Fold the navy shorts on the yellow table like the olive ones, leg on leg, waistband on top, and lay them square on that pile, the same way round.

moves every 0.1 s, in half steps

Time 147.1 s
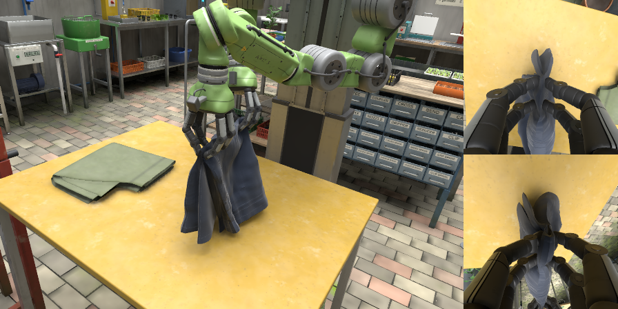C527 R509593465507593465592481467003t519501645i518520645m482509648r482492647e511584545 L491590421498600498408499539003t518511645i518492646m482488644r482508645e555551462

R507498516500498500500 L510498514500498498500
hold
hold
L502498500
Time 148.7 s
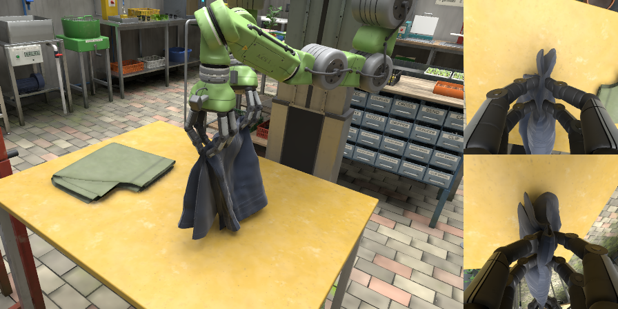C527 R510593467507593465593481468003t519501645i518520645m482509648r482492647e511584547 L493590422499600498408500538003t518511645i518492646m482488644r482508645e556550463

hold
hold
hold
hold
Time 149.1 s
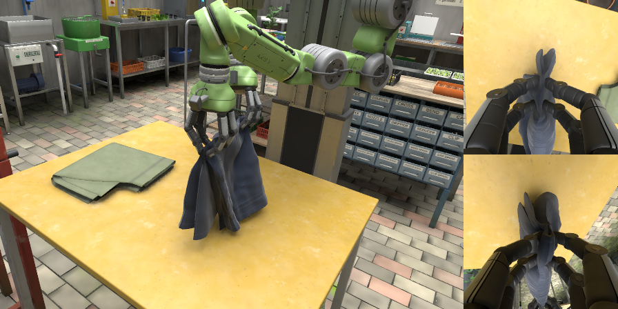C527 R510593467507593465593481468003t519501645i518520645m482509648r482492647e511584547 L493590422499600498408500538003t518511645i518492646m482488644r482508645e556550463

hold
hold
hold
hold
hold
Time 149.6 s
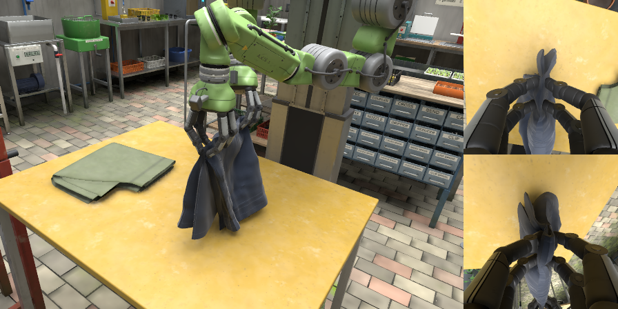C527 R510593467507593465593481468003t519501645i518520645m482509648r482492647e511584547 L493590422499600498408500538003t518511645i518492646m482488644r482508645e556550463

R502500500
R502508500e500510498 L502508502e500510500
R502522502e500522500 L502522502e500524500
R502530502e500530500 L502530500e500532500
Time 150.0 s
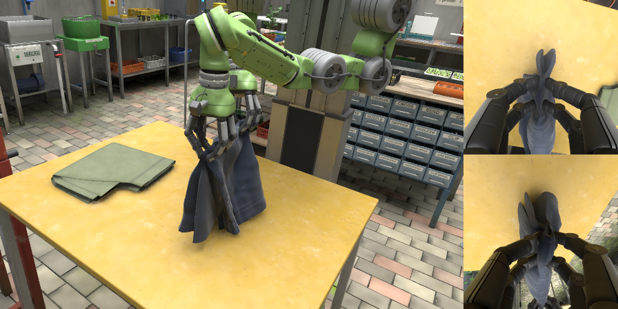C527 R510595467508593465593481468003t519501645i518520645m482509648r482492647e511587547 L493592422499600498408500538003t518511645i518492646m482488644r482508645e556553463

R502524502e500526498 L502522500e500526500
R502510500 L502510500
hold
hold
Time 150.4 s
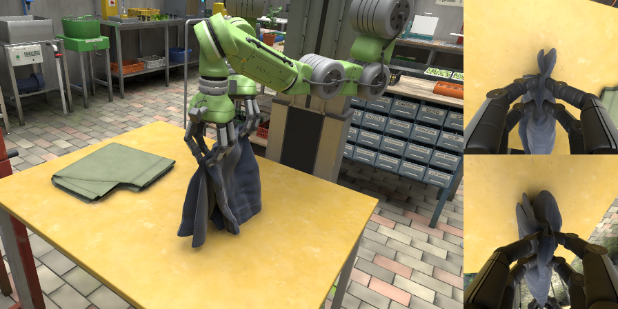C527 R510599467508593465593481468003t519501645i518520645m482509648r482492647e511590546 L492596422499600498408500538003t518511645i518492646m482489644r482508645e556556463

hold
hold
hold
hold
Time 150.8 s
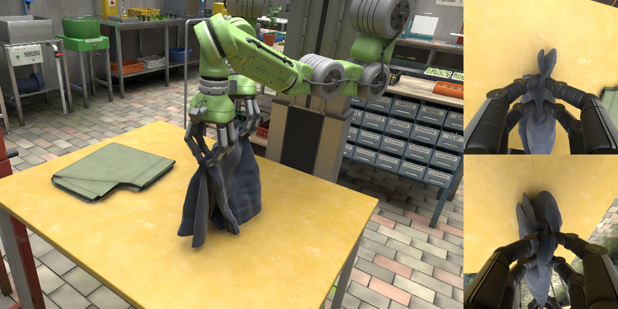C527 R510599467508593465593481468003t519501645i518520645m482509648r482492647e511590546 L492596422499600498408500538003t518511645i518492646m482489644r482508645e556556463

hold
B500495500
B500485500
B500475500
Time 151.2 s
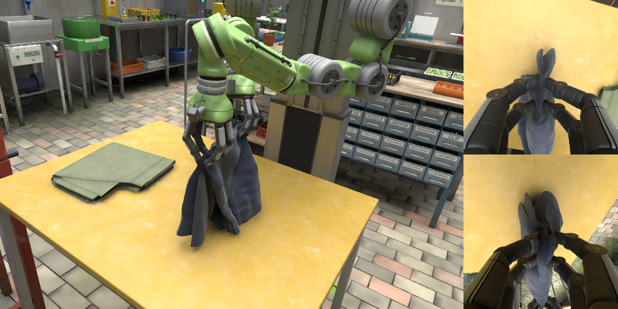C527 R509599467507594466593481468003t519501645i518520645m482509648r482492647e509590548 L491596423499600498408499538003t518511645i518492646m482489644r482508645e553556464

L492498509498500500500 B501465500
B501457500
B501450500
B501446500
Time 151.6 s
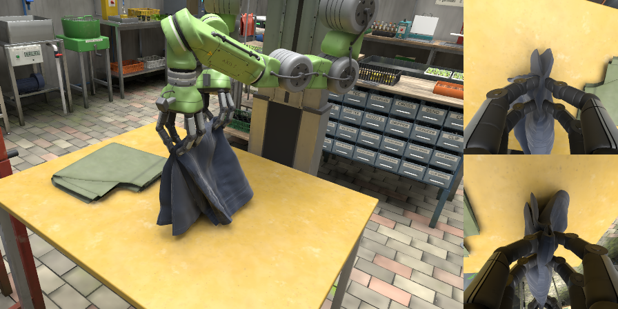C527 R492599478507594465593481468003t519501645i518520645m482509648r482492647e494590558 L475596433499600497408500539003t518511645i518492646m482488644r482508645e538557474

B501443500
B501442500
B501442500
B501445500
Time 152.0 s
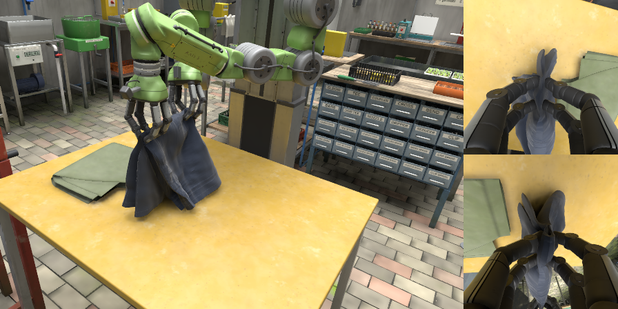C527 R471599492507593465593481468003t519501645i518520645m482509648r482492647e472590571 L453596447499600497408500539003t518511645i518492646m482489644r482508645e517557488

B501449500
B500455500
B500463500
B501472500
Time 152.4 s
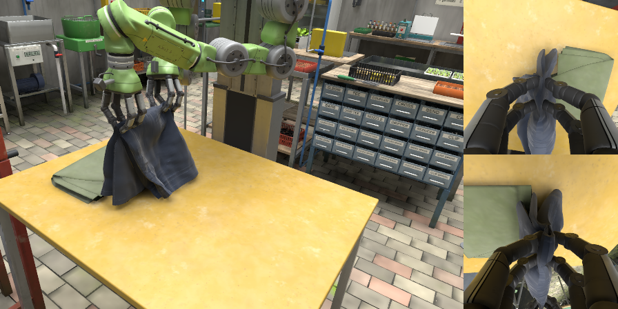C527 R452599504508593465593480468003t519501645i518520645m482509648r482492647e455590582 L434596460499600497408500539003t518511645i518492646m482489644r482508645e500557499

B501482500
B500492500
hold
hold
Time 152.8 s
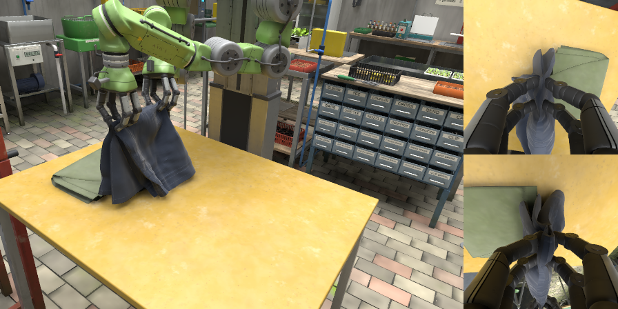C527 R450599505508593465593481468003t519501645i518520645m482509648r482492647e451590585 L432596460499600497408500539003t518511645i518492646m482489644r482508645e496557501

hold
hold
hold
hold
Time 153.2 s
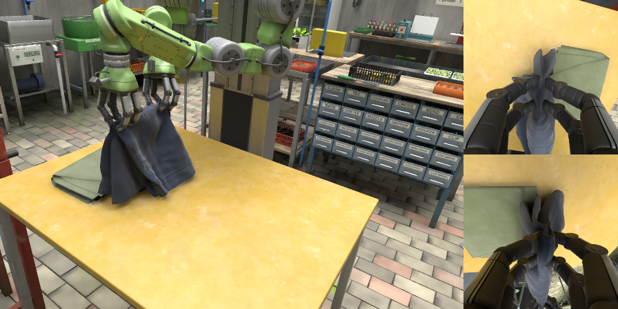C527 R450599505508593465593481468003t519501645i518520645m482509648r482492647e451590585 L432596461499600497408500539003t518511645i518492646m482489644r482508645e496557501

hold
hold
hold
hold
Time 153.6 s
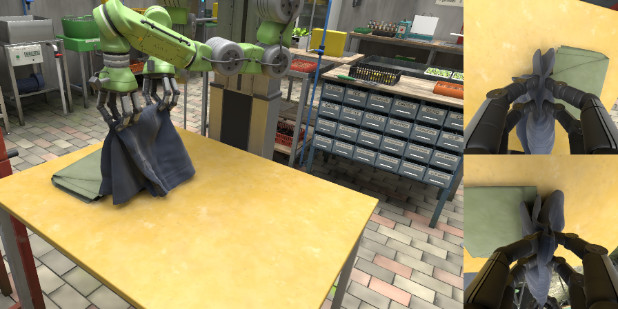C527 R450599505507593465593481468003t519501645i518520645m482509648r482492647e451590585 L432596461499600497408500539003t518511645i518492646m482489644r482508645e496557501

hold
hold
hold
hold
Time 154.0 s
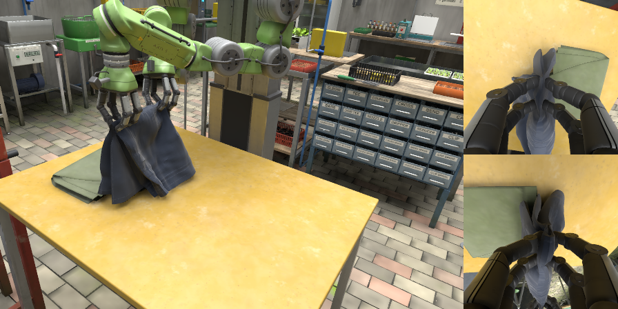C527 R450599505508593465593481468003t519501645i518520645m482509648r482492647e451590585 L432596461499600497408500539003t518511645i518492646m482489644r482508645e496557501

hold
hold
hold
hold
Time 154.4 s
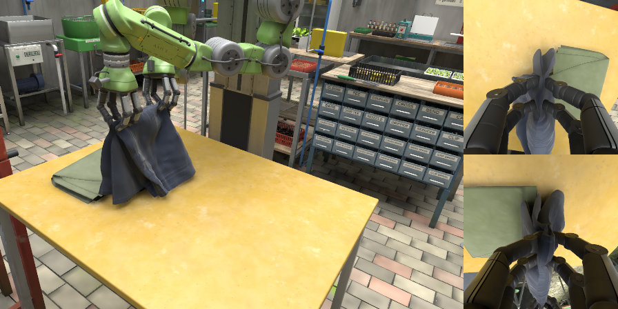C527 R450599505507593465593481468003t519501645i518520645m482509648r482492647e451590585 L432596461499600497408500539003t518511645i518492646m482489644r482508645e496557501

hold
R495500503 L495500505
R489502506 L487502506
R482504509 L482502507
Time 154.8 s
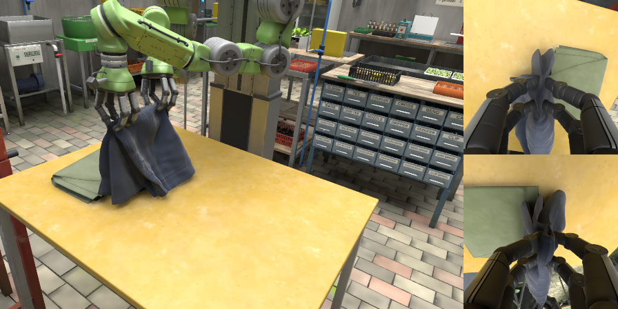C527 R448599506508593465593481468003t519501645i518520645m482509648r482492647e451590585 L431596461499600497408500539003t518511645i518492646m482489644r482508645e494557501

R482506509e506498509 L482504509
R482506509500498498500e506496511 L480504508
R480508508e508498510 L480506508498498502500
R480510508498500500500e508498512 L480508510
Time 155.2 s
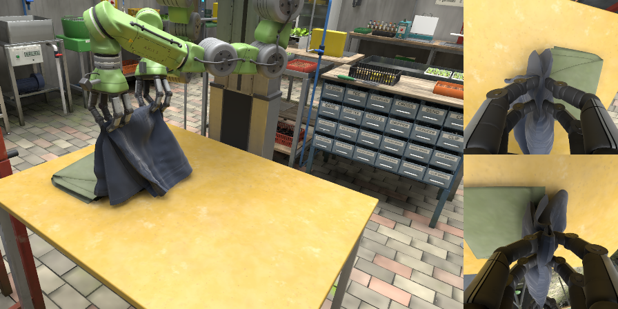C527 R444601507509593465593479469003t519501645i518520645m482509648r482492647e452590588 L426598463499600497408500538003t518511645i518492646m482488644r482508645e491557501

R480510508498500500500e510498512 L478510510
R478512510498498498500e510496510 L478510510498500502500
R478516510499498496500e512496511 L478514510
R478516508 L480518510498500502500
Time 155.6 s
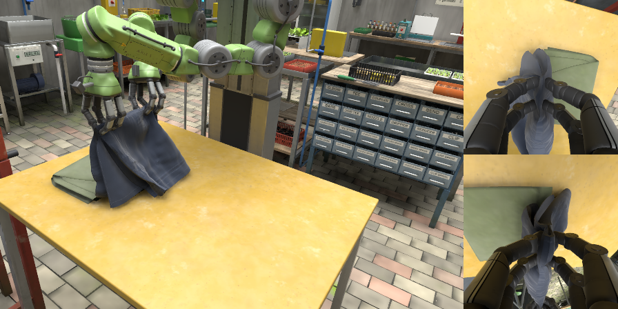C527 R439604509511593464592477470003t519501645i518520645m482509648r482492647e455589590 L421601465498600495408500538003t518511645i518492646m482488644r482508645e488559501

R480518508498498498500 L480518508
R480520508496498497500 L480518508498500502500
R480520508497500495500 L478518510
R480518508499500496500 L480518510498500502500
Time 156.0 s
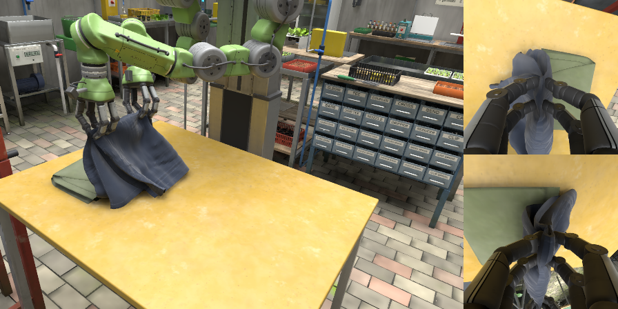C527 R434608510514592463592474470003t519501645i518521645m482510648r482492647e457591591 L415605466498600494408501538003t518511645i518492646m482488644r482508645e485561502

R480518508498498498500 L480518508
R482516509498498498500 L482518509498500502500
R482516509499498496500 L482516509
R484516509499498496500 L484516509497500504500
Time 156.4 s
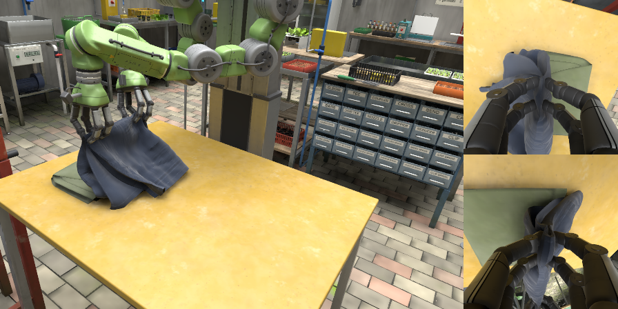C527 R428613512518591462591470472003t519501645i518521645m482510648r482492647e459591590 L410610468497600492408501538003t518511645i518492646m482488644r482508645e482563502

R484516507498498498500 L484514507
R486514508498498498500 L486514508
R488512508498500498500 L487514506
R489512506498500498500 L489512504498498502500
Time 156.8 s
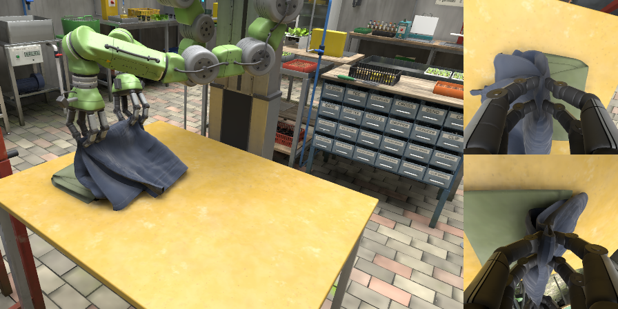C527 R425616513520590461591468473003t519501645i518521645m482510648r482493647e460592589 L406614469497600491408500538003t518511645i518492646m482488644r482508645e480564503

R489510504498498498500 L491510506
R495506503
hold
R504498501500500500500
hold
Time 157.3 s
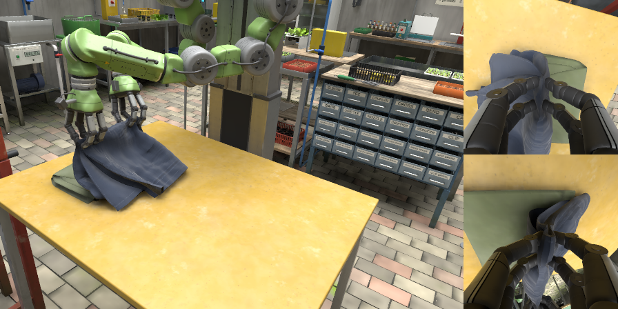C527 R424618514522590461591467474003t519501645i518521645m482510648r482493647e460592588 L405615470496599491407500538003t518511645i518492646m482488644r482508645e479564503

hold
hold
R495504503 L495504503
R491508506498500498500 L491510506
R489512506499498496500 L488512508498500502500
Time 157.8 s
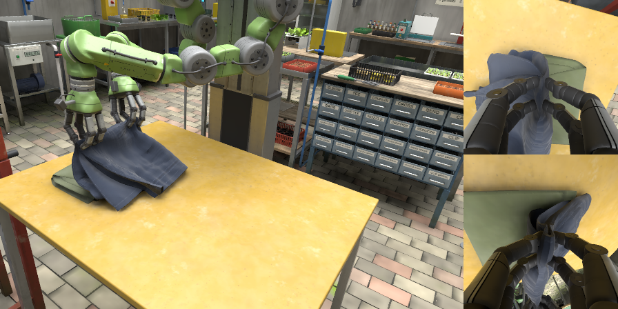C527 R423619514523589461590466474003t519501645i518521645m482510648r482493647e460592588 L404616470496599491407500538003t518511645i518492646m482488644r482508645e478564503

R486514508499498496500 L486514510
R486514508 L484516509498500502500
R486514508498498498500 L484518509498500502500
R484516509499498496500 L482518509
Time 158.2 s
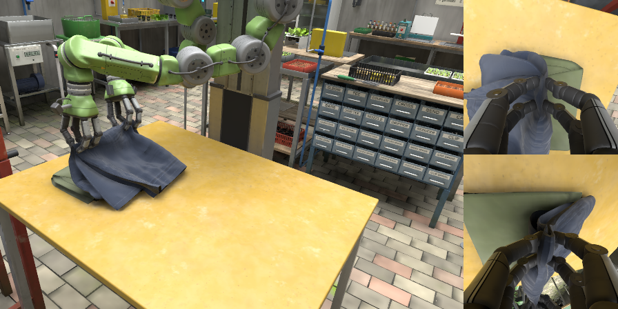C527 R419622516526588460590463476003t519501645i518521646m482510648r482493647e459593586 L400620472496599489408500538003t518511645i518492646m482488644r482508645e475565504

R482518509499500496500 L482520509498500502500
R482520509499498496500 L480520510
R482520511499498496500 L480520510497500504500
R482520511499498496500 L482522511
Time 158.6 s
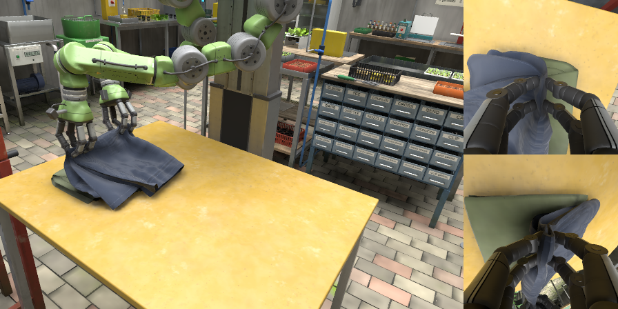C527 R415626517529587460588460477003t519501645i518521646m482510648r482493647e458593584 L396624474495599488408500538003t518511645i518492646m482488644r482508645e472565505

R482520509499498496500 L482522511498500502500
R482520509501498496500 L480522510496500501500
R482520509501498494500 L482524509496500501500
R482518509501500494500 L484522509496500501500
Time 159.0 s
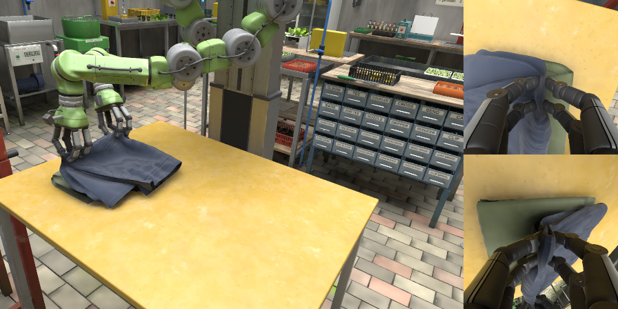C527 R410632519534585460587455478003t519502645i518521646m482510648r482493647e455594581 L390631476495599485408501538003t518511645i518492646m482488644r482508645e468563506

R482518509501500494500 L484520511
R484518509501498494500 L484520509496498501500
R486518508501498494500 L486520508
R486516508501498494500 L486518508498500502500
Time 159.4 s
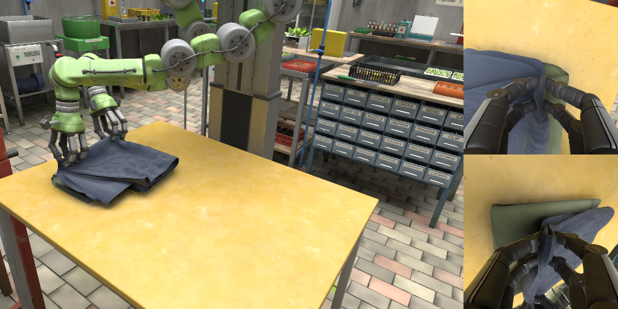C527 R407635521538584461585451478003t519502645i518521646m482510648r482493647e451594579 L387635477495598483407502538003t518511645i518492646m482488644r482508645e463561507

R488516508501498494500 L486518508498500502500
R489514506501498496500 L489516506496500501500
R491512504501500496500 L493512507
L497506504
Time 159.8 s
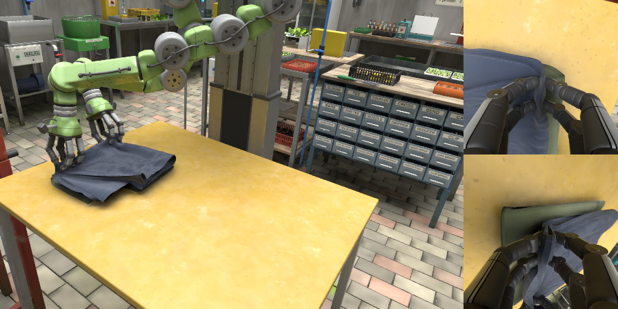C527 R403639522543582462582448479003t519502645i518521646m482510648r482493647e447594577 L383640479495598480407503538003t518511645i518491646m482488644r482508645e459556508

hold
hold
hold
hold
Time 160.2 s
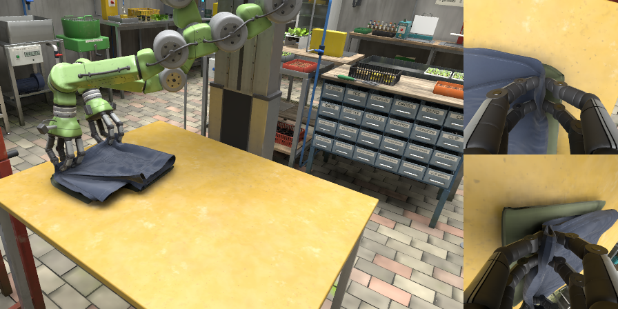C527 R403639522542582462582447478003t519502645i518521646m482510648r482493647e447594577 L383640479495598481407503538003t518511645i518491646m482489644r482508645e458555507

hold
R501500504 L501500504
R500500510502498500500 L500500510
R500498512504500503500 L502498513
R500498510 L502498511
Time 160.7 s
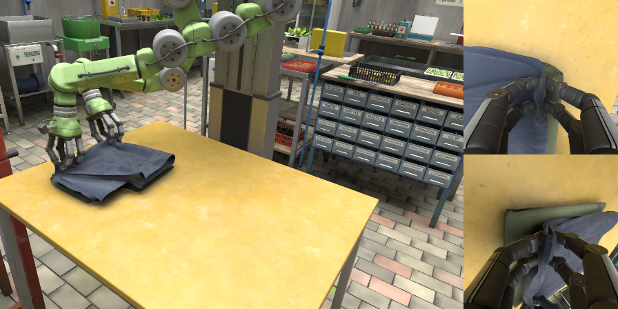C527 R403640524542583463583448478003t519502645i518521646m482510648r482493647e447594577 L383640480495598480407503538003t518511645i518492646m482489644r482508645e458555508

R500498510502500500500 L502500511
R500498510 L502500513
R501498506502500500500
hold
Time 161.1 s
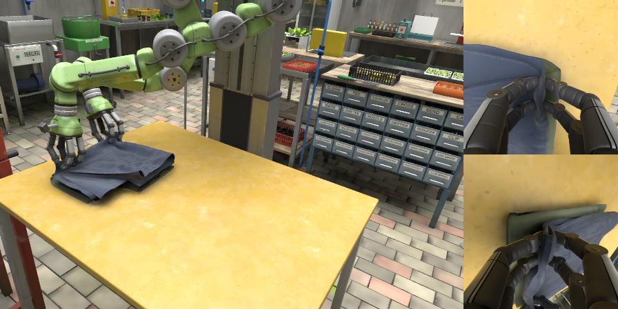C527 R403640525542583464583449477003t519502645i518521646m482510648r482493647e448594578 L382641482495598480407503538003t518511645i518492646m482489644r482508645e458555509

hold
R502500502
hold
Rt499525482i500460477m500457468r500540470 L504498501500500500500t501474484i500539471m500535477r500463474
R502498500t499511492i500471487m500471482r500525484 Lt500485491i500525484m500522488r500477486
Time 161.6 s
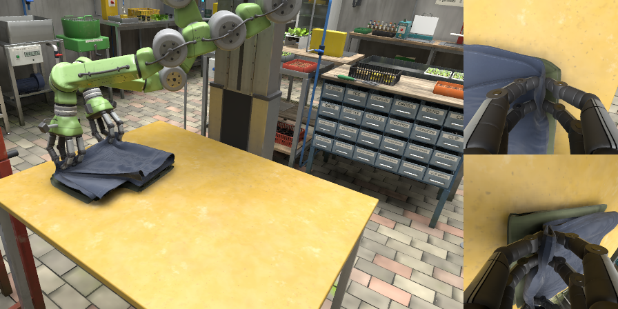C527 R403640525542584464583449477003t519502645i518521646m482510648r482493647e448594578 L382640482495598481407503538003t518511645i518491646m482489644r482508645e458555509

Rt499487500i500491497m500498495r500499496 Lt500504499i500499497m500500499r500502498
Rt499475502i500503501m500514499r500483500 Lt500515501i500484500m500486502r500517501
Rt500474501i500506501m500517499r500481500 Lt501516502i500481501m500484503r500519501
Rt500478501i500509502m500519501r500481502 Lt501515502i500479502m500483503r500519502
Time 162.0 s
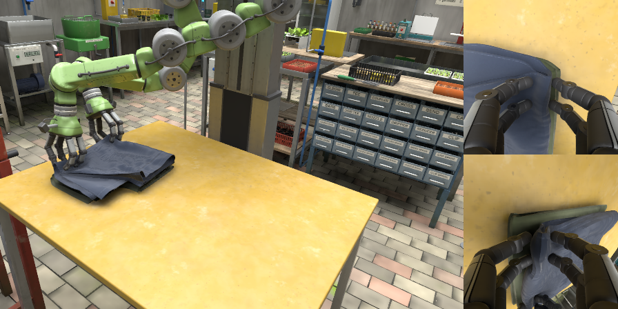C527 R402640526542584464583449477030t518477646i518523646m482521646r482478646e448594578 L382641482495598480407503538030t518525646i518478646m482478646r482523646e457554509

Rt500493500m500509500r500491501 Lt500505501i500491501m500487502r500509501
Rt500501500i500502500m500502500r500499500 Lt500499500i500498500r500502500
Rm500498500r500502500 Li500502500r500498500
Ri500499500 Lm500497500
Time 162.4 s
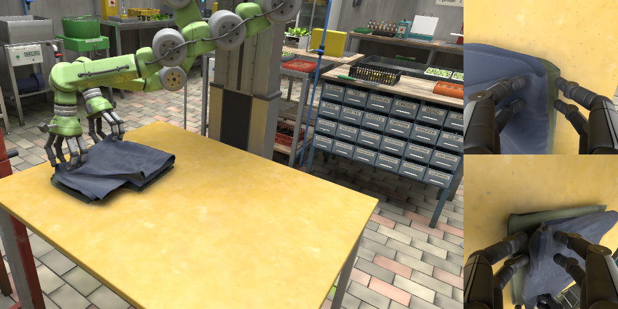C527 R403640526542584464583449477035t518474646i518526647m482526646r482474646e448594578 L382641482495598480407503538038t518527647i518472647m482470647r482528647e457554509

Lm500499500r500498500
Li500501500
Lm500501500
hold
Lm500502500
Lm500502500
Lm500502500
Lm500502500
hold
L504498501
R500498502 L502498502m500501500
